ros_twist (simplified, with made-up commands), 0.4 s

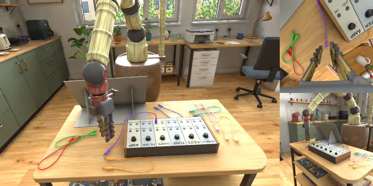R 693 -152 104, 0 1 -100, 58 81 0, 26. Base. Camera 1210 -8 576, -88 1 -48, 3 100 -4

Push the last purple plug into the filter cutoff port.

twist: {linear: {x: 0.000, y: 0.000, z: -0.015}, angular: {x: 0.00, y: 0.00, z: 0.02}}
gripper: {position: 0.026}
cmd_vel: {linear: {x: 0.000, y: 0.000}, angular: {z: 0.000}}
